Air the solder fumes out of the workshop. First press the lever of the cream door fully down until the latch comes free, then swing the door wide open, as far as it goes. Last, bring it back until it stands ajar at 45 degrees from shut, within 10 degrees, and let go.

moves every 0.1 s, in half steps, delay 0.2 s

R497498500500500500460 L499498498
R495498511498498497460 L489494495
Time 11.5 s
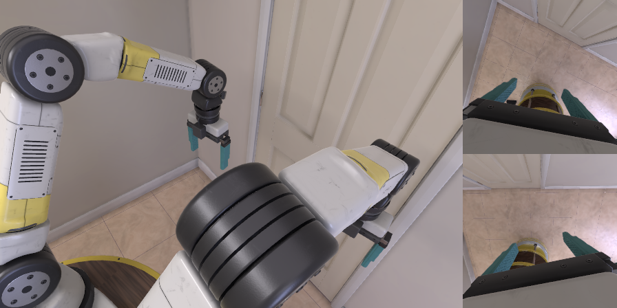C545 R570659333500600500578500437110e507558279 L489663407500600500578500437110e427559354

R490498531496494491460 L477488492
R487498554494488485460 L459480487503498500500
R487500575489484478471 L443472482
R492504586487482475500 L435466477503498500500
R499510589488482472500 L432464477
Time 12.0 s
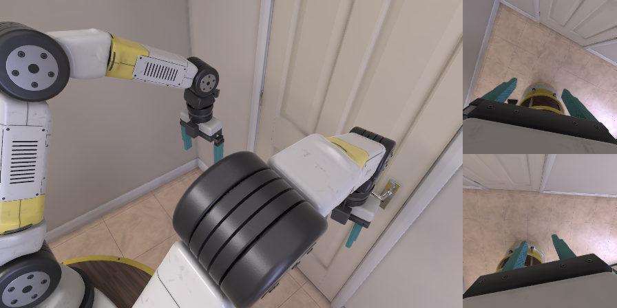C545 R568659342509600496581491442050e506558282 L483659405500600501578501438110e424557351

R508516585486480470500 L433464474503498500500
R515520580486480470500 L433464474
R522524575488480472500 L433464474501498502500
R529528572488480472500 L431466475501498502500
R536532568488480472500 L431466475501498502500
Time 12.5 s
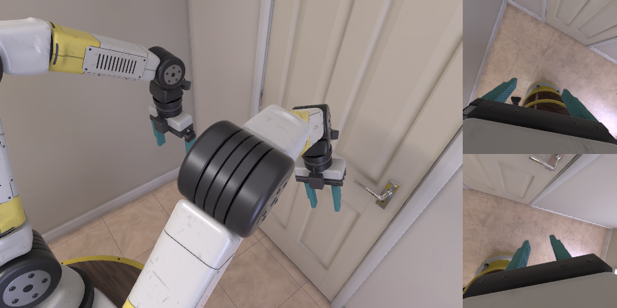C545 R570663366536593487584462461049e504565302 L464650399500600504579502439110e408550338

R539534563488480472500 L433464474501498502500
R543534558488480472500 L433464474504498502500
R545534554488480472500 L433464474
R546534548488480472500 L433464474501498502500
R548534544488480472500 L433464474501498502500
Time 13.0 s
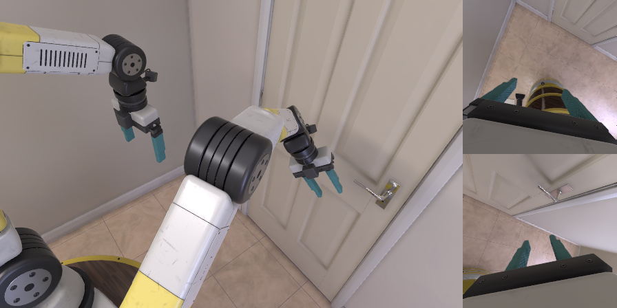C545 R581672385560578485576438483049e502578323 L445640392499600507580505440110e393547324

R551534540488480469500 L433466474501498502500
R550532536486480470500 L434466476503498500500
R546528531488480472500 L433464474504498502500
R545524525488480472500 L434464473
R543520519488480472500 L435464475501498502500
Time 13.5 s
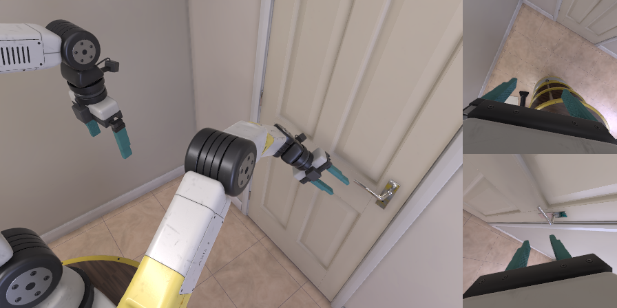C545 R594682397581557489558419505049e500596338 L427631386499600509581506442110e380548308

R538516515488480472500 L437466476501496502500
R531510510489484478500 L443472479
R522504504493488483500 L458478483501500502500
R513500501495492489500 L475486488
hold
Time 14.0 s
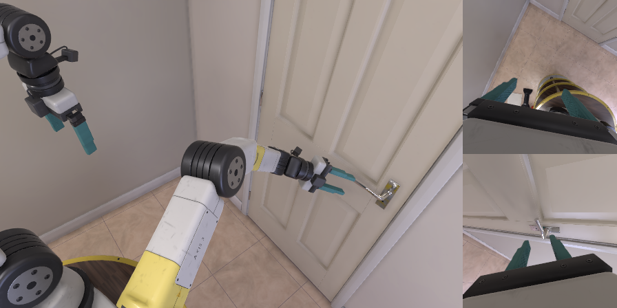C545 R603686403593536499535409523049e496609347 L410622380498599511582508444110e371552295

hold
hold
hold
L499498496
R500498493
L501498494
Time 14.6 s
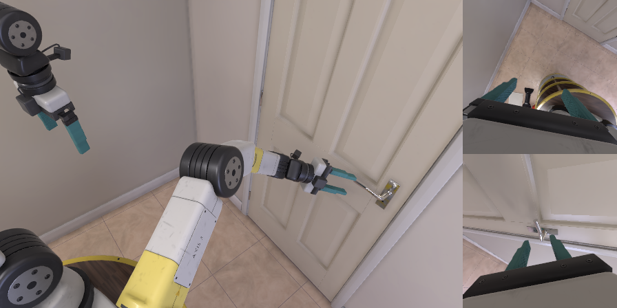C545 R604686403594533501532409526049e495611348 L408621379497599511582508443110e370552293

hold
hold
hold
R514504502
R527510508
R545520512502498499500
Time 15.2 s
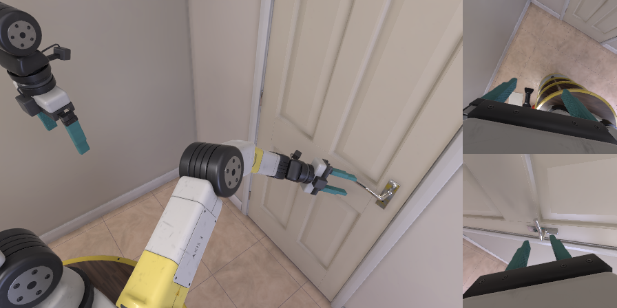C545 R604686403594533501532409526049e495611348 L408621379497599511582508443110e370553293

R555522520502498499500
R560524519
R555522515500500500460
R541516510500498500460
R526508506502498499460
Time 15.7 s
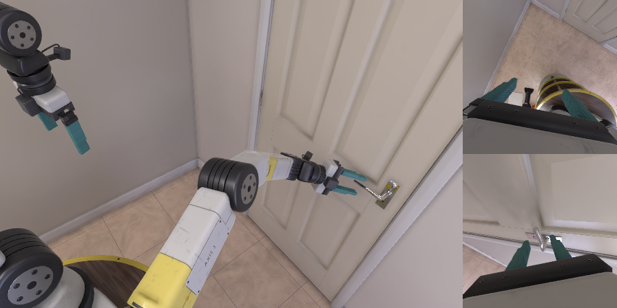C545 R617692407595533501531408525049e505624348 L408621379497599511582508444110e370553293

R511504502 L498498497
R502500499500500500472
hold
hold
hold
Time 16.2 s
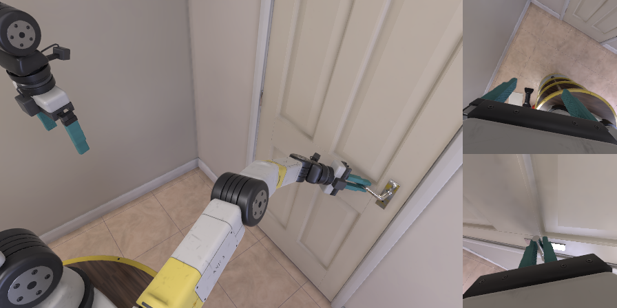C545 R624694409595532501531408526016e510633346 L408621379497599511582508443110e370553292

hold
R500504497499500498500
R500510497491496491500
R502520496485494486500
R502528496480492485500
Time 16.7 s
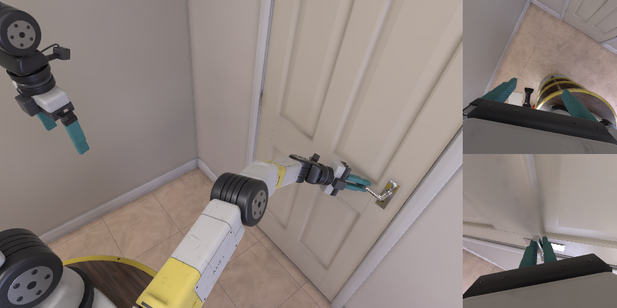C545 R624694409595530502529409529015e510634347 L408621379497599511582508443110e370553292

R505532494475490486500
R507534493474488487500
R507536490474488487500
R511536487472488488500
R512534486472490488500
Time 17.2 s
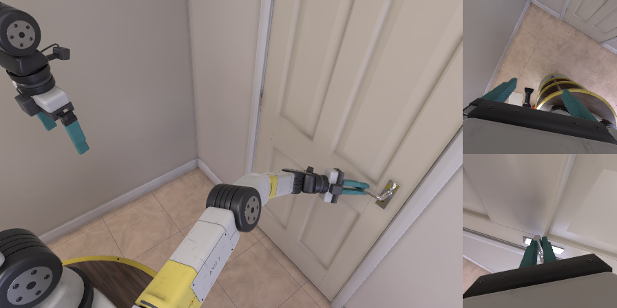C545 R624698409599514503510414550014e507645349 L408621379497599511582508444110e370552293

R513534484473490490500
R514530482475492493500
R513526484480496497500
R512522486491498501500
R509518489
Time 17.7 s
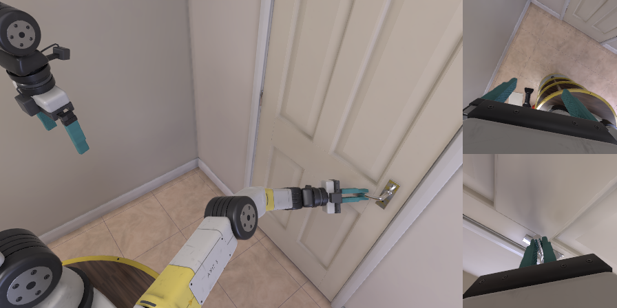C545 R626703407599499510492430571014e506655348 L408621379497599511582508444110e370552293

hold
hold
R511518487
R513522484
hold
R512522482
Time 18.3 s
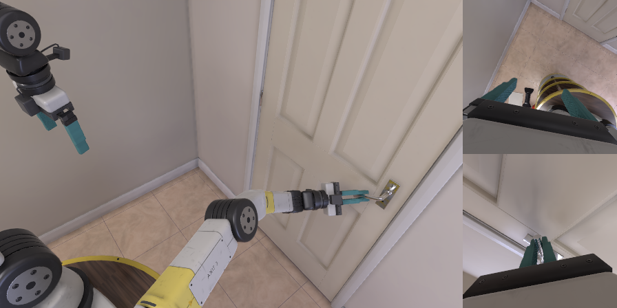C545 R627704407599498512490433574014e506657348 L408621379497599511582508443110e370552293

R502522474502504506500
R489522466503508508500e495480506
R469520456507512510500e480462514
R454516452512514514500
R446512455520516518500
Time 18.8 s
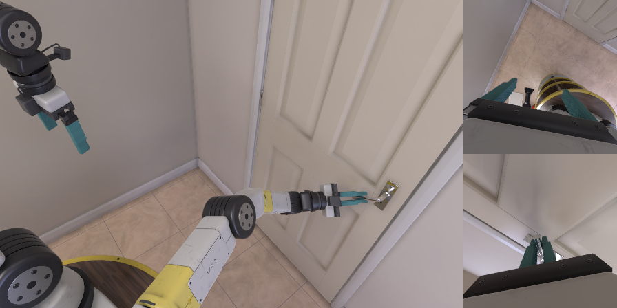C545 R622704404600498509492433574014e503652350 L408621379497599511582508443110e370552293

R445508460528516522500
R450504467532514524500
R454502474535512525500
R457500477535512525500
R457498477535512525500
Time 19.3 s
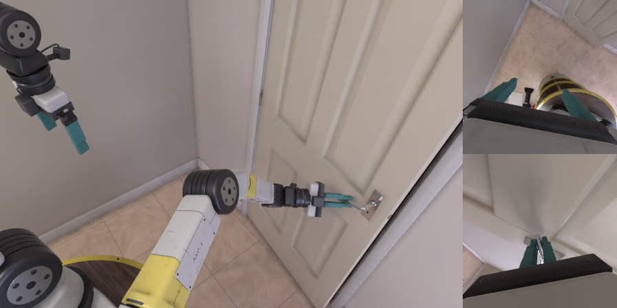C545 R608701398600510499508421560014e494637354 L408621379497599511582508443110e370552293

R457496477536512523500
R455494478536512523500
R449492477537512521500
R442492473534514517500
R422496467526516513500
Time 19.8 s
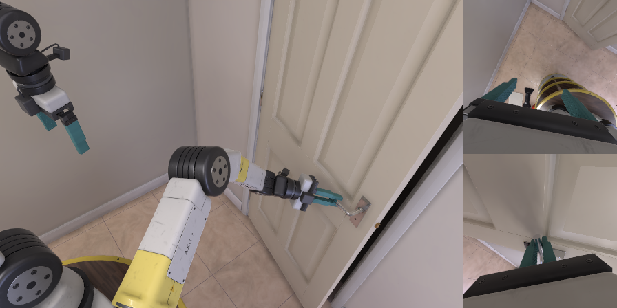C545 R595696394596528496528410532014e488617352 L408621379497599511582508444110e370552293

R407500463517520510500
R397502462515524507500
R395500466511524505500
R396500471510522503500
R398500474510522503500
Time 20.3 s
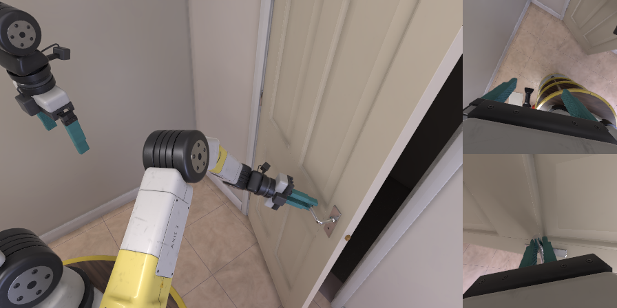C545 R571695387592535484537408514015e478604350 L408621379497599511582508444110e370553292

R396500478508524501500
R396500481508524501500
R395500486508522501500e471506504
R397502490508522501500
R404502492508520501500
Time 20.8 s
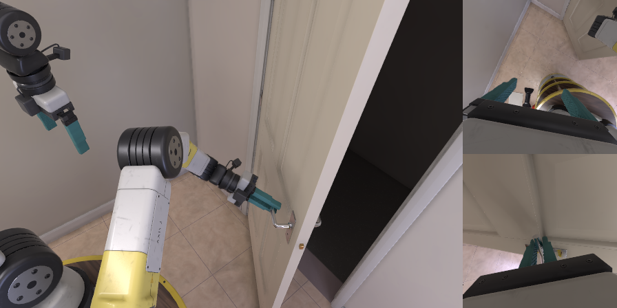C545 R541695384587536466540408505015e465604351 L408621379497599511582508443110e370553292

R415502494507518500500
R435502495507516500500
R455502492507512500500
R480502489
hold
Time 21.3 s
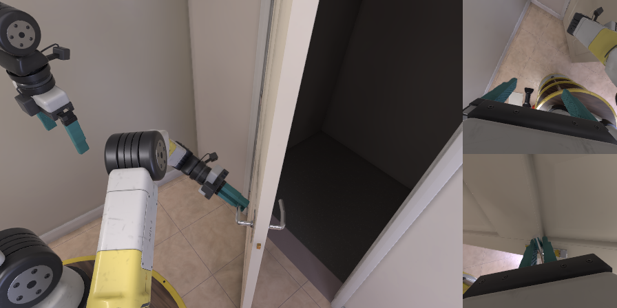C545 R518695385581536454540408499015e457609353 L408621379497599511582508444110e370553292

hold
hold
R500502486507504500535
hold
hold
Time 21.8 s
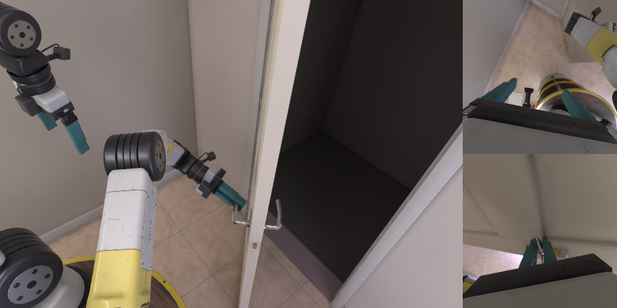C545 R517695386581536453540408498015e456610353 L408621379497599511582508443110e370553292

R500498493
hold
hold
R497498500501500502500
R481488501502500503500
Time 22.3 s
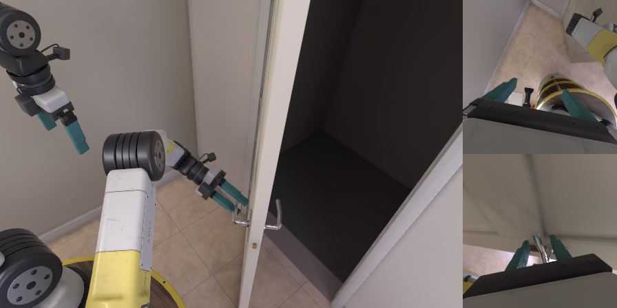C545 R516695384580537453540408495050e456609352 L408621379497599511582508443110e370553292

R461478501504502509500
R443462489507504517500
R436446469512504524500
R443438450514506530500
R452436436514506534500
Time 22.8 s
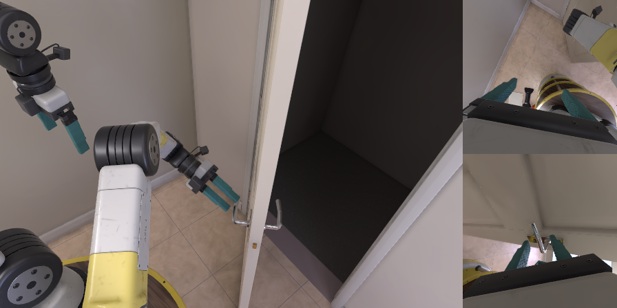C545 R505687382574549454551414489050e455596346 L408621379497599511582508443110e370552293

R464438425514506534500
R472438419514504534500
R483440417514504534500
R493440414514504534500
R500442414514504534500
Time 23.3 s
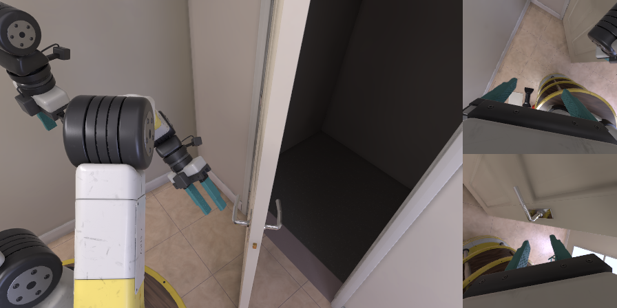C545 R495670362552576461574437476050e465564319 L408621379497599510582508443110e370552293

R508444414516504533500
R518446414517502534500
R527450417517502534500
R535454424516502533500
R541458429516500533500
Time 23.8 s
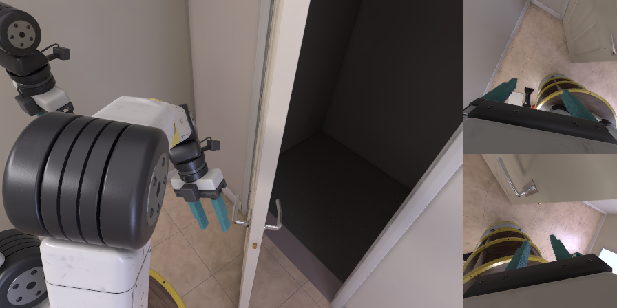C545 R498656341527592473588465468050e475550288 L408621379497599510582508443110e370552293

R549466441518500532500
R554474452516502530500
R559484466516502530500
R564492479519500531500
R565504495519500531500
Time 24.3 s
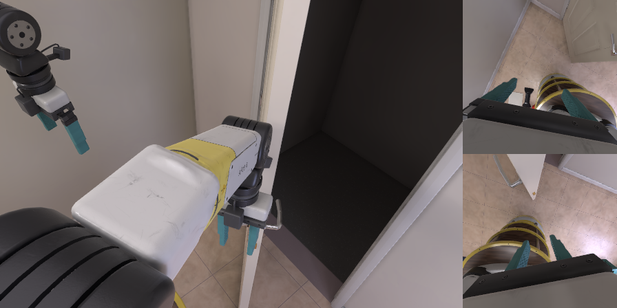C545 R512647325494599491593503464050e479547258 L408621379497599511582508443110e370552293

R566514510521500529500
R568524527521500529500
R568532537521500529500
R566540549522502528500
R563544558522504528500
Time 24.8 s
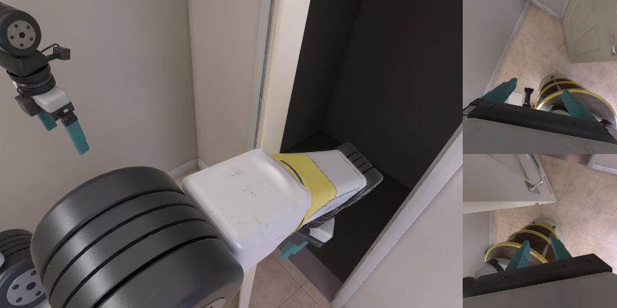C545 R530650328467594508588534467050e488549269 L408621379497599511582508443110e370552293

R558548564521504527500
R551552569523504525500
R546554573523504525500
R543554575521504527500
R538554578522506528500
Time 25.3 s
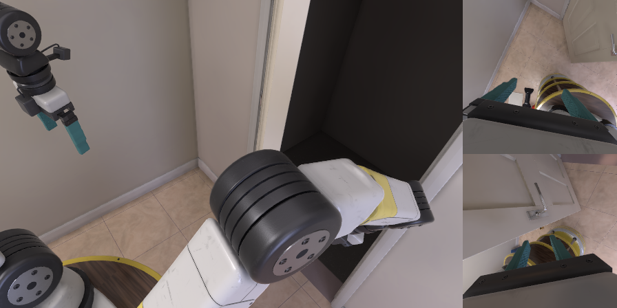C545 R548665348442576530572564475050e519570293 L408621379497599511582508443110e370553293

R532554580522506528500
R525554580522508528500
R517554579522508528500e559618532
R503550574520508528500
R491542567520508528500
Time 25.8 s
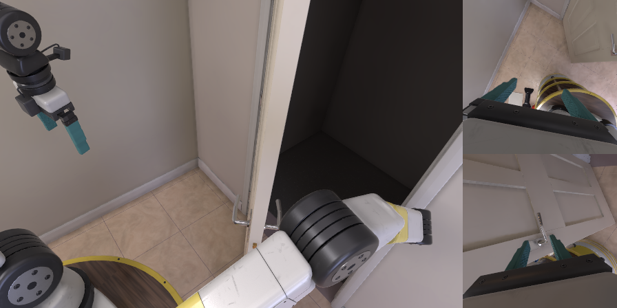C545 R557679367428553545553584486050e537594301 L408621379497599511582508443110e370553292

R481528550516508523500
R476516532510506515500
R482506515506504508500
R492500506
hold
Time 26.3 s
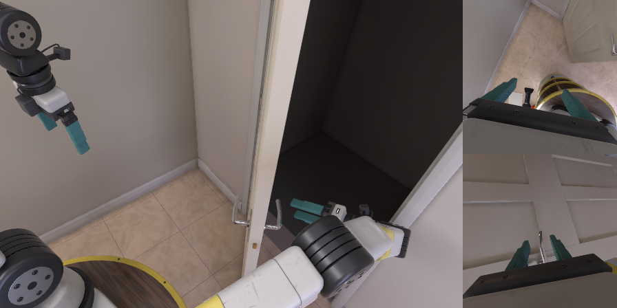C545 R555689381422531555534594496050e546617306 L408621379497599511582508443110e370553292

hold
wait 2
R497498500
R496498501
hold
hold
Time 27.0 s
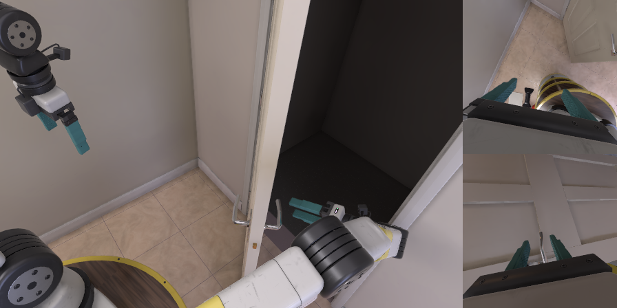C545 R554689382423530556534594496050e546617306 L408621379497599511582509444110e370553292

hold
R480506507
R462512515
R449516521
R443518523499500498460
R449516519499500498460
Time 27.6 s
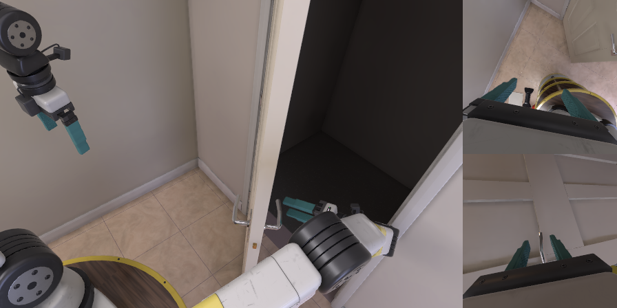C545 R549691384423530556534594496050e545616307 L408621379497599511582509444110e370553292

R462512515500500500460
R480506507
R493502500500500500471
hold
R499496498
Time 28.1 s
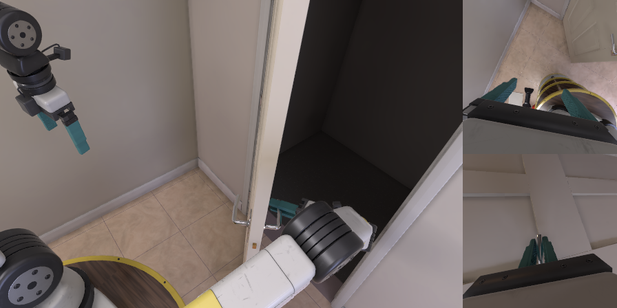C545 R539695389423530556534594495017e542613310 L408621379497599511582509443110e370553292

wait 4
R499494498
hold
R499492498
hold
hold
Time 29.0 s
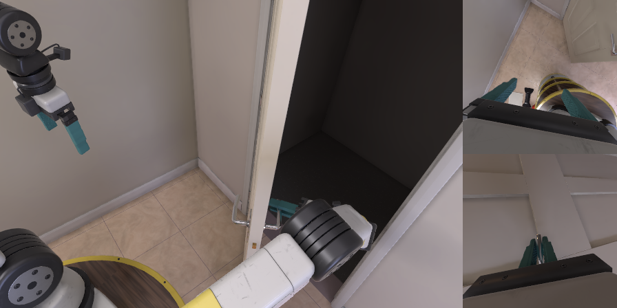C545 R539695389423532556534594493016e541612310 L408621379497599511582509444110e370553292

R480494497504494499500
R458494496501488502500
R428494495496480505500e478494528
R408494494495476506500e472492537
R390494497495474506500
R384494502492476506500
R383494507493478507500
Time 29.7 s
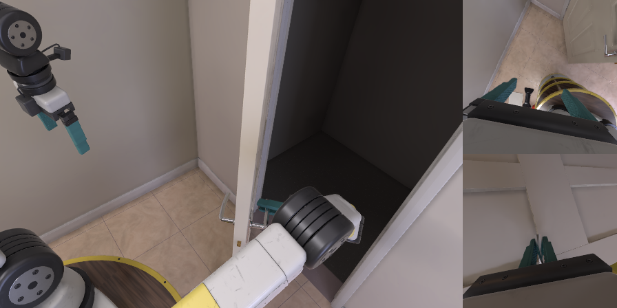C545 R527695388419535548534593489016e536607315 L408621379497599511582509443110e370553292

R385494510495480506500
R391496516496484505500
R393496519496488505500e461498538
R394496523497492507500e459500536
R393496529499494506500
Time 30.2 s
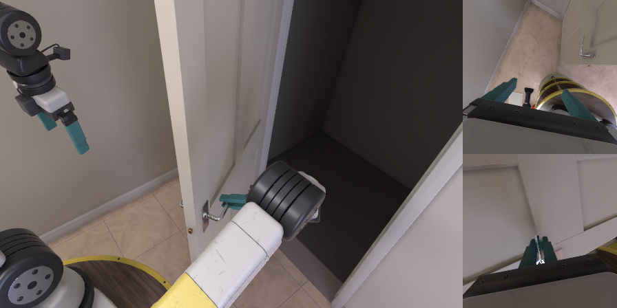C545 R497695392412536532532593483016e526602324 L408621379497599511582509444110e370553292

R394496533501494504500
R396496537501496504500
R400496542501500504500
R402498545502502503500e458510534
R404498551502504503500
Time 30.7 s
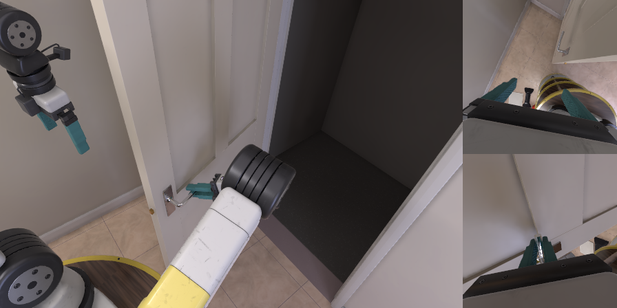C545 R467695404411533531527593477016e513600333 L408621379497599511582509444110e370553292

R406498554503506500500
R410498559503508500500
R412498562504508502500
R416498565506510501500
R421498565506510498500e452520532
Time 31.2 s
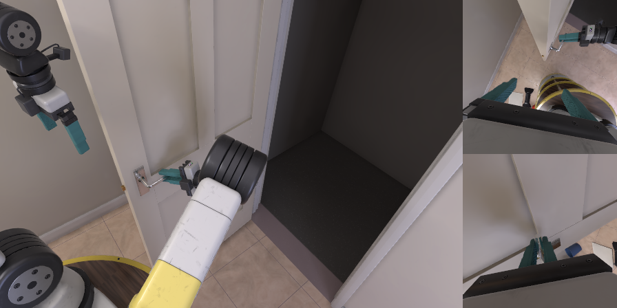C545 R445695419414532540522593471016e504601339 L408621379497599511582509444110e370553292

R433498557505508497500
R444498549505506497500
R458498534506504498500
R469498522506502498500
R474500516505500497500
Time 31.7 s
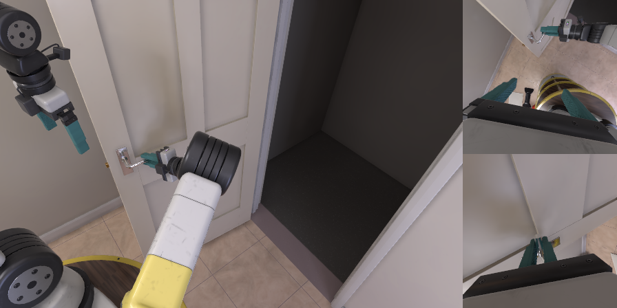C545 R427695438421532552516593468015e493606346 L408621379497599511582508444110e370553292

R476500515505500497500
R482500506
hold
hold
R483500504505496497500
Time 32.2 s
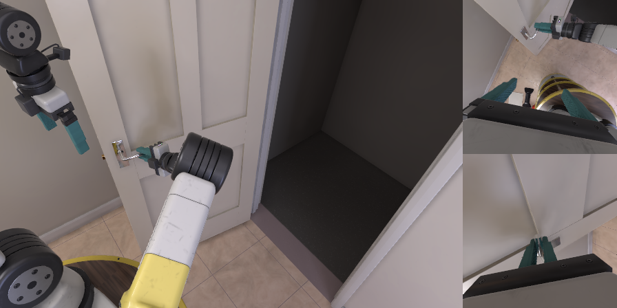C545 R422694444423531556514594468015e490608348 L408621379497599511582508443110e370553292

R478500511505498497500
R478500513
hold
R478500513504498495500 L498500501
hold
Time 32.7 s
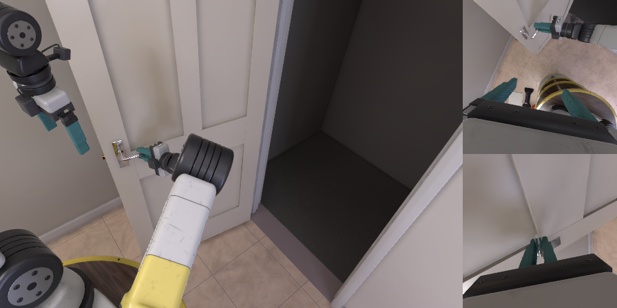C545 R422694444424530557514594468015e490609349 L408621378497599511582509443110e370552293

hold
R487500499505494497500
R498500484505492497500
R516500460505486497500
R534500434505480497500 L498498494
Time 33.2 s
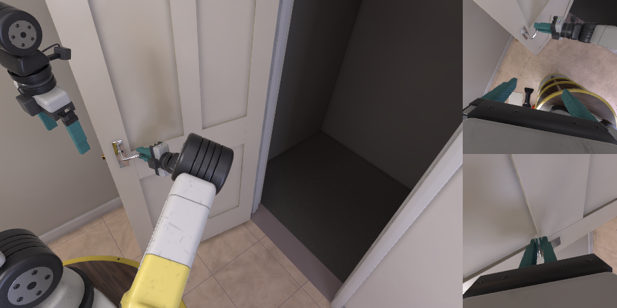C545 R422694444423531556514594468015e490608348 L408621379497599511582508444110e370552293

R550500418505476497500
R561500413507476495500e534482479
R566500417505478494500
R567500421505480494500
R568500427507482493500 L500498497
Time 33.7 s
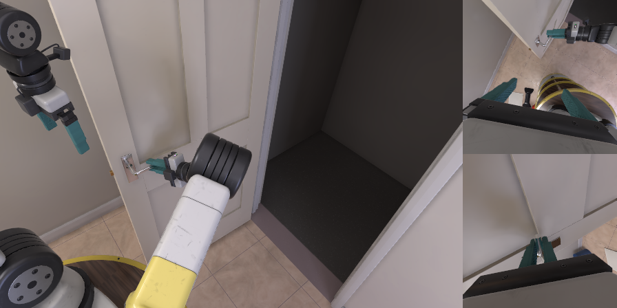C545 R436694427415530544518594471015e498604344 L408621379497599511582508443110e370553292

R574500428506484491500
R579500432506488491500
R583500434509490491500e532488472
R587500439509490491500
R590500444509490491500
